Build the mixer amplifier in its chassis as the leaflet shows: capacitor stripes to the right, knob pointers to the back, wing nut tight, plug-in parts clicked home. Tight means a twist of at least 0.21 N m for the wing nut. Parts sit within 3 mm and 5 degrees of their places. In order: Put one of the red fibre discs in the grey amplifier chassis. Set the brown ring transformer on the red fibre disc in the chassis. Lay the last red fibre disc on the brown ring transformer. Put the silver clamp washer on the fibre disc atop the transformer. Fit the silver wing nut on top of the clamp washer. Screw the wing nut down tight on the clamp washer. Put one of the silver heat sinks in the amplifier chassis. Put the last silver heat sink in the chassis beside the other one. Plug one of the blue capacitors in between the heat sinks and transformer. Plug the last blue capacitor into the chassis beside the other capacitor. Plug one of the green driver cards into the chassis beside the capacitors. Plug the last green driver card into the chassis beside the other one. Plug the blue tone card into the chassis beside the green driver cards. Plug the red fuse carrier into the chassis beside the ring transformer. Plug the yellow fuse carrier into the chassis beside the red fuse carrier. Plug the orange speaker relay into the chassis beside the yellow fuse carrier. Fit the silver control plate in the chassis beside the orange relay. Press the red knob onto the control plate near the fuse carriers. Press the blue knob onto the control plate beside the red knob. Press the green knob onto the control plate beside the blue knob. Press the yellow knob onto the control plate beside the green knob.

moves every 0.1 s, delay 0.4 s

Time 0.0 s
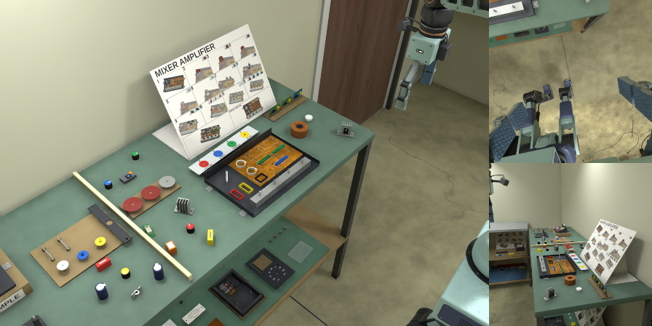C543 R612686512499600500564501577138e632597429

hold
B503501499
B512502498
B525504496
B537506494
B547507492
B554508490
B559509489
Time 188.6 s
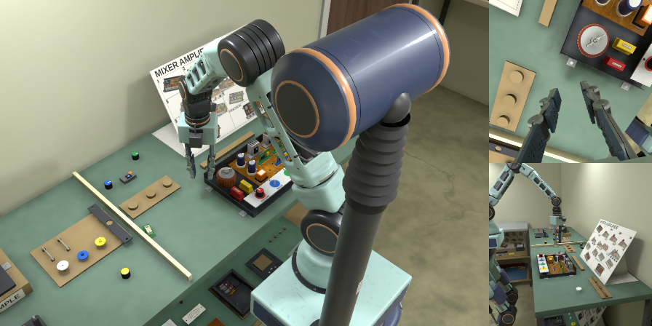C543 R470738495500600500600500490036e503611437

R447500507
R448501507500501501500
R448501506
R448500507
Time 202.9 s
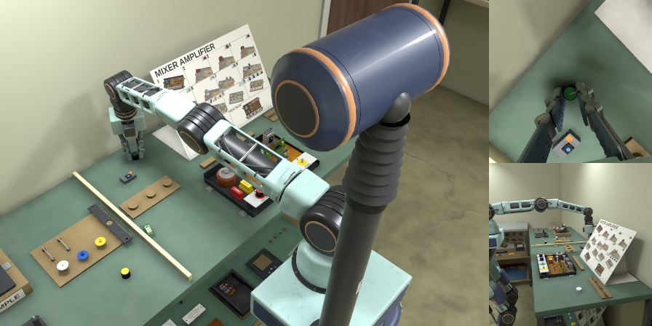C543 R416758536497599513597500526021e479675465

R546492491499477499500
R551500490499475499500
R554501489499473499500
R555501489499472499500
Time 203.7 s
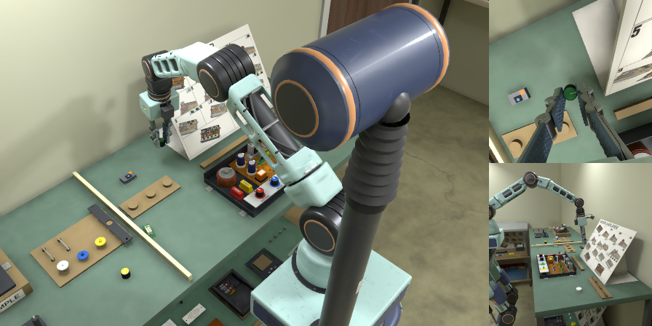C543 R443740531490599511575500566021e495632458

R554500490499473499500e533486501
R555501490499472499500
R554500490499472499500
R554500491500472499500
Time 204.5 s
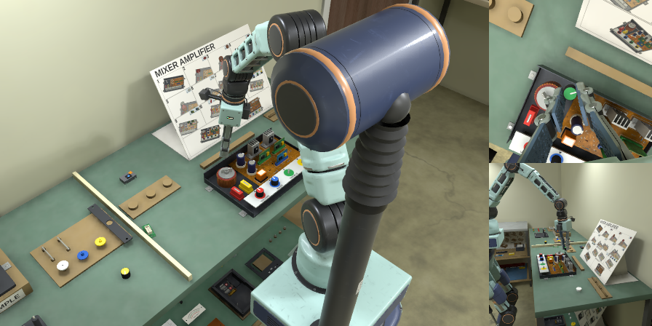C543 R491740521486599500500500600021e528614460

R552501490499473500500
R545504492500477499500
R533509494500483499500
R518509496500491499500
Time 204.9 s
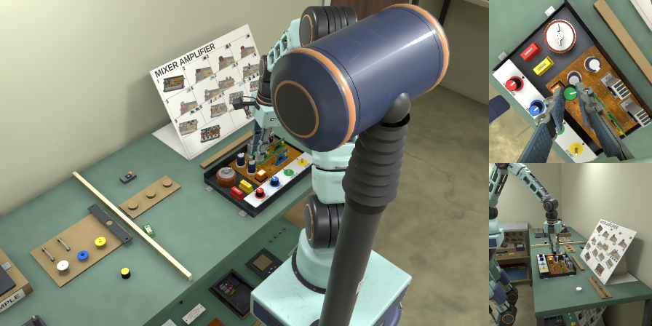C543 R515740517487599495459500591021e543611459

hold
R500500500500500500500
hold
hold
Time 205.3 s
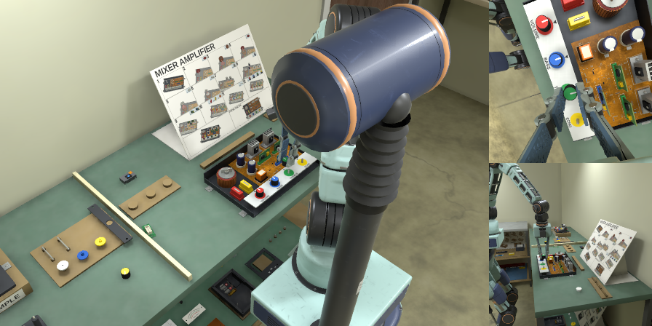C543 R536742513490599490429500571021e554611458

R500504501499500501500
R501508501499499502500
R501509501
R500508501
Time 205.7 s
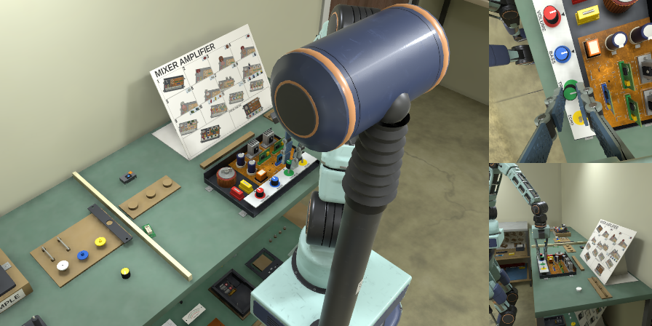C543 R536743513490599490429500570021e554611458

R499508500
R500508500
R500508500
R500507500
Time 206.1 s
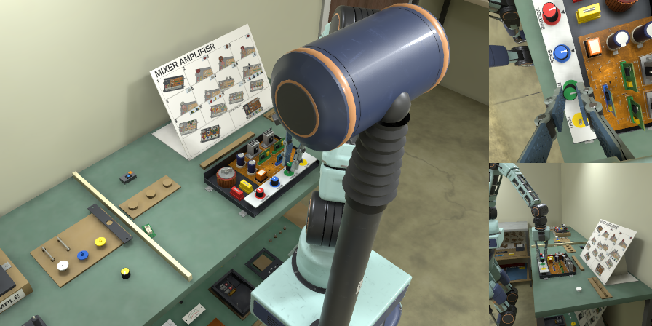C543 R536746513488599489428499570021e555613461

R500507500
R500510500
hold
hold
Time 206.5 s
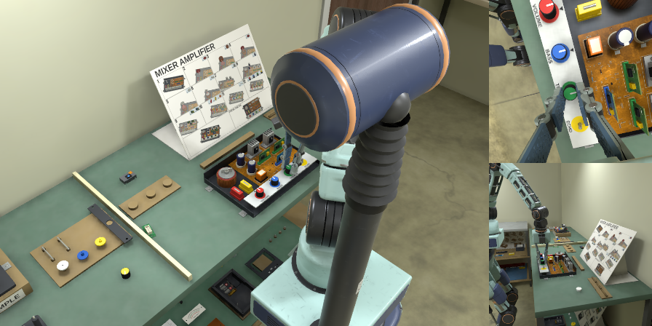C543 R536749513488599489428499570021e555615463

R501504499
R501500499
R500499499
hold
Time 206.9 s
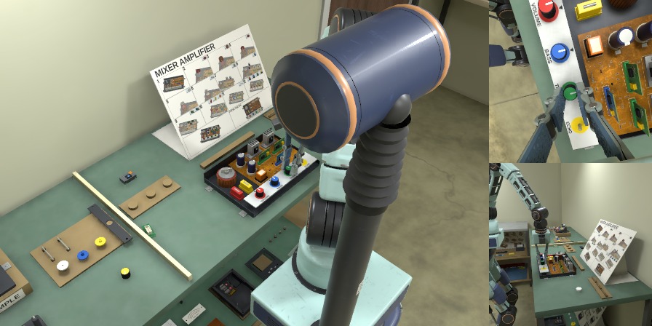C543 R536749513488599489428499570021e555615463

hold
R501499500500500500510
R501499499500500500505
R500499500
hold
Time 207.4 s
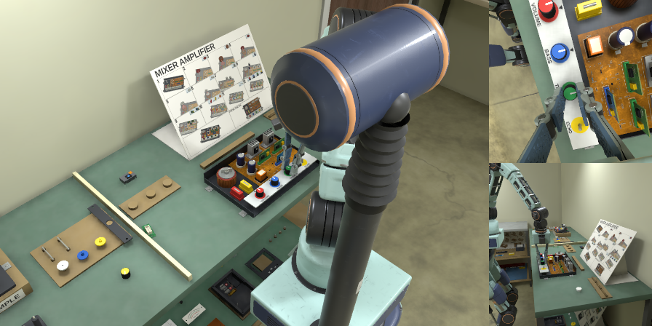C543 R536749513488599490428499570021e555615463

hold
hold
R499483499
R496467496500500500510
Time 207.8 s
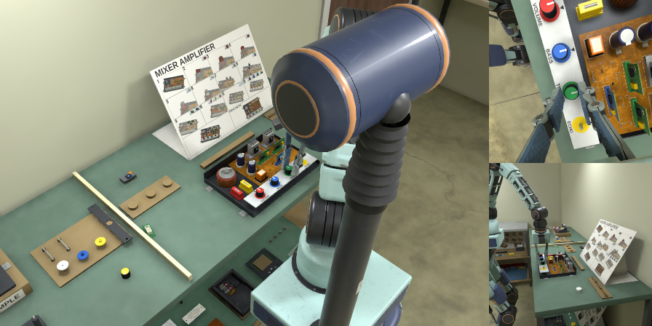C543 R536749513488599490428499570026e555615463

R482470485501501499500
R468484475
R460493469500501499500
R459498467501502499500
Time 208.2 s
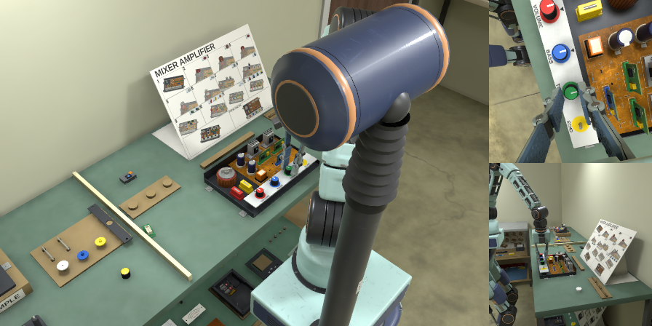C543 R536746513488599489428499570026e555613461

R459500467501502499500
R458500467500501499500
R458500467500501499500
R459500467501501499500
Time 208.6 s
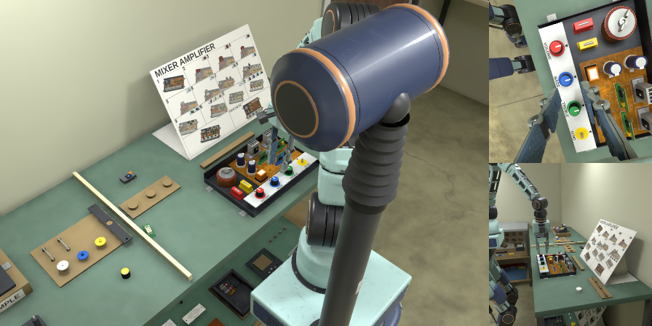C543 R524737503490599491429499571036e549606450

R458500466501501499500
R459500467501501499500
R458500467501502499500
R459500467
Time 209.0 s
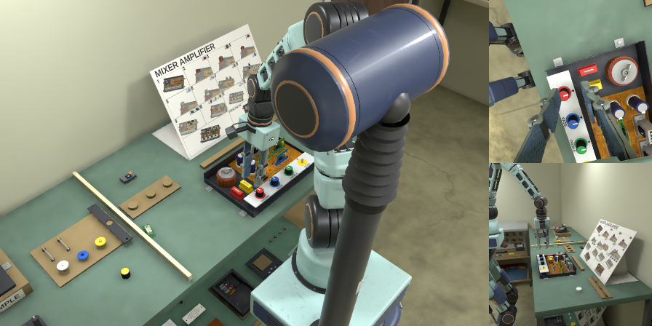C543 R506737489492599493431499572036e541602443

R458500466500501500500
R458500467501501499500
R458500468501502499500
R458500467
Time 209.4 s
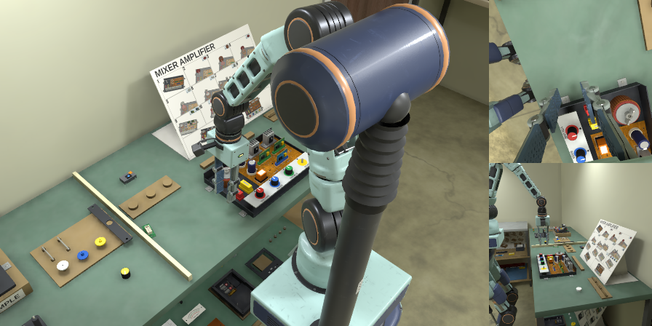C543 R487737474494600495433500574036e532601438

R458500466500501500500
R458500467501501499500
R459500467501502499500
R459500467501502499500
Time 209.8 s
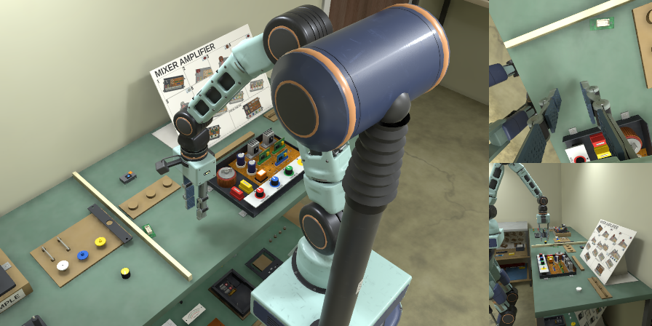C543 R469737460496600497434500575036e523602434

R458500466
R459502467501501499500
R463511471
R469522476500501500500
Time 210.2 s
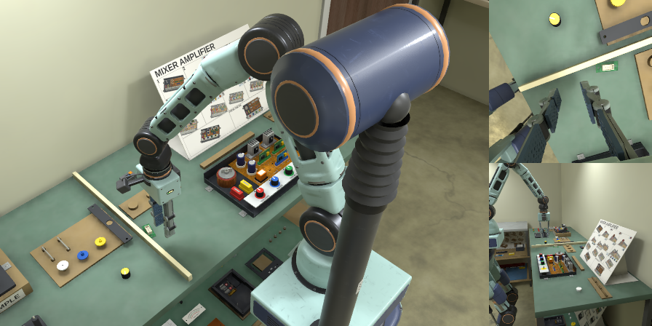C543 R450737445498600498436500577036e512605431

R482529486
R494530495
R500519499
hold
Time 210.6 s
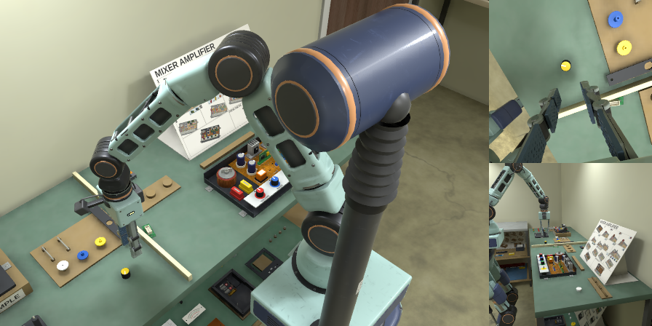C543 R432739431500600500437500578036e498611428

R501500500
hold
R500501501
R500507501
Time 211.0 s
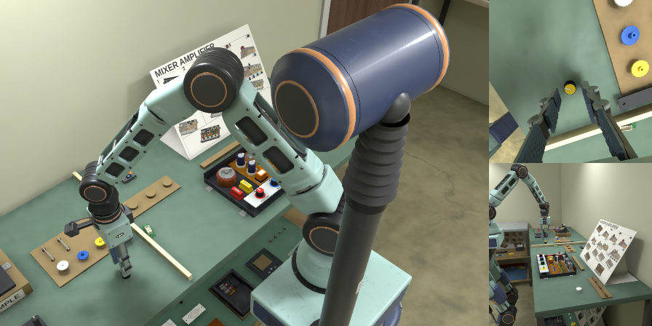C543 R428751427501600500438501578036e489618428

R501514500
R502516499
R502515500
R501509500
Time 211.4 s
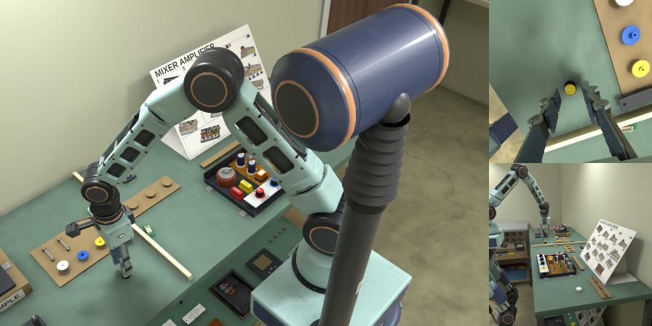C543 R428751427500600500438500578036e489618428

hold
hold
R500500500500499500464
hold
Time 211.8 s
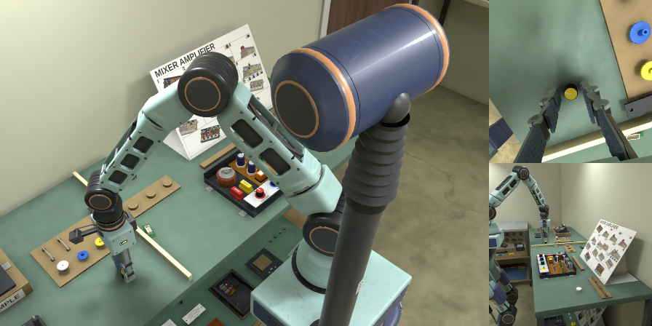C543 R428757427500600500438500578036e486621428

hold
hold
hold
hold
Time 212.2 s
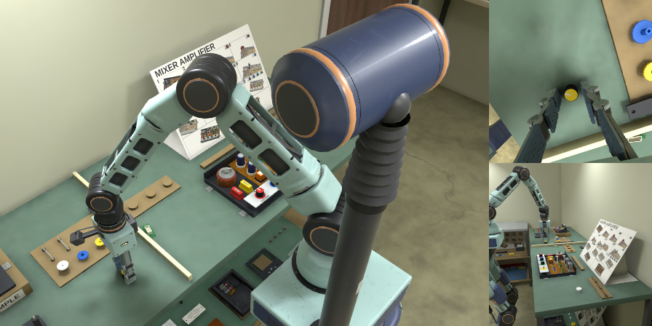C543 R429758427500600500437500578034e486621428

hold
hold
R500482500
R501464501500501500500
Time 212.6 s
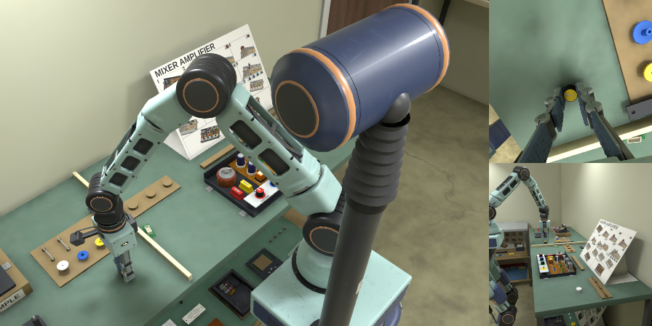C543 R429758427500600500437500578021e486621428

R509458507500504500500
R517464514500509500500
R528479523500516500500
R537493531500522499500
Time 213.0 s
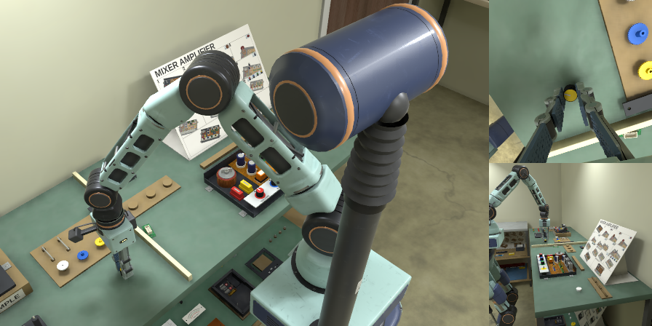C543 R429750427500600500438500578021e490617428

R541500535500525499500
R541500535500526499500
R542500534500526500500
R542500534500525500500
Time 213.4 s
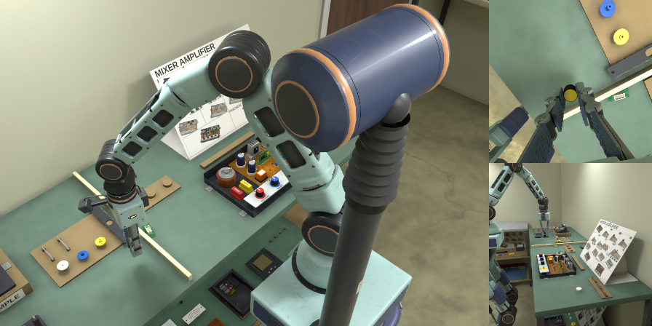C543 R438740434499600500453499588021e500610427

R540500534500524499500
R541500535500525499500
R541500534500525499500
R542500534500525499500
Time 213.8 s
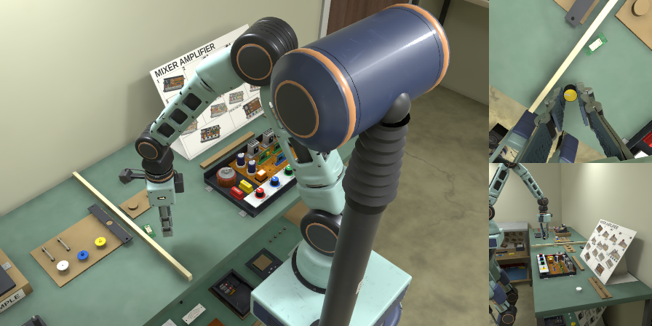C543 R456740449499600500490500600021e510604428

R541500534500525499500
R541500535501525500500
R542500535501526500500
R541500533500525499500
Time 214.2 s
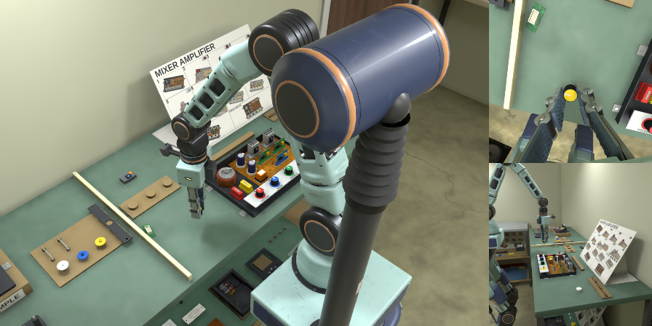C543 R475740465500600500528501596021e518602431

R541500534500525499500
R541500535500525499500
R542500535501526499500
R541500533501525500500
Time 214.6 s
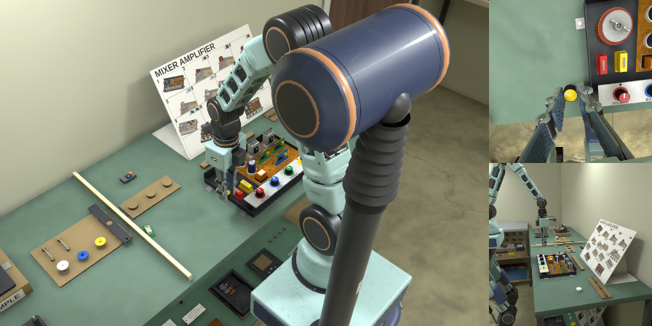C543 R495740481499600500567501575021e525601435

R541500534501525500500
R541500534500525499500
R540500533500525499500
R540500534501525500500
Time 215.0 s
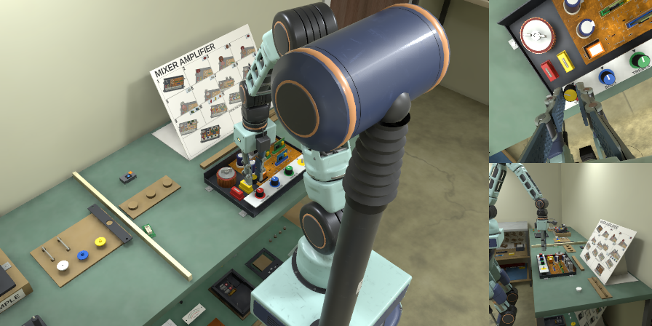C543 R513740497499600500590501543021e529603442

R542500535501525500500
R541501533500524500500e502514523
R531506526500519499500e501514521
R522510519501513499500e502513518
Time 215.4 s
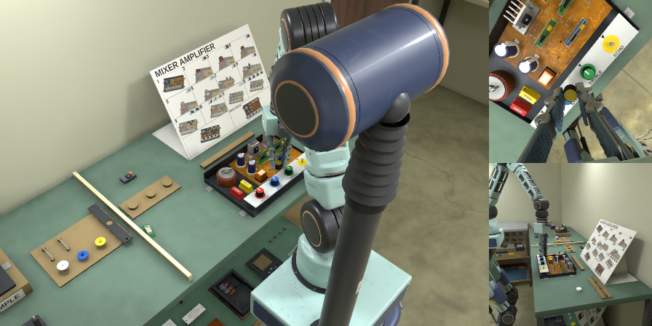C543 R529740510500600499599500511021e531606448

R511508509501507499500
R503502502
R500500500501500500500
R500500500
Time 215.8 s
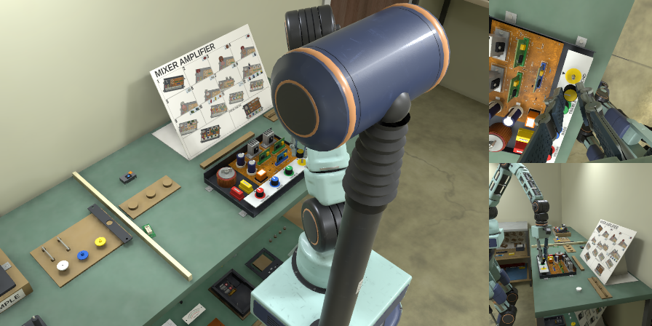C543 R546742524500600499597500477021e533613460

hold
hold
hold
R499504500
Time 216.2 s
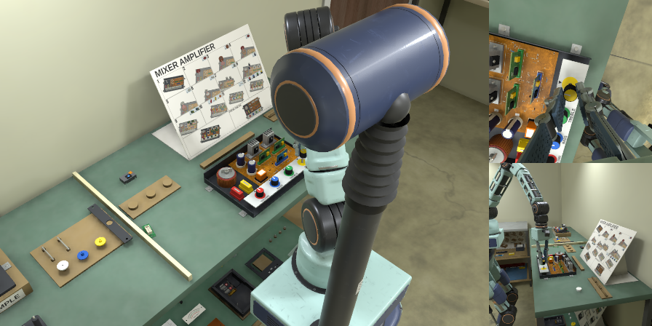C543 R547743524500600500597500475021e533614461

R499508500500499500500
R500509500
R500508500
R500508500
R500508500
R500508500
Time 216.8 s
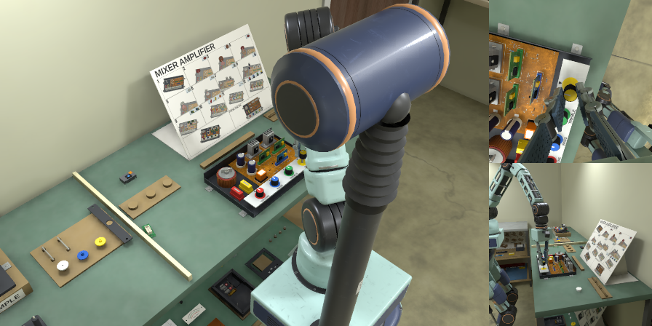C543 R547745524500600500597500476021e533615462

R500507500
R500507500
R500509500
R500509500
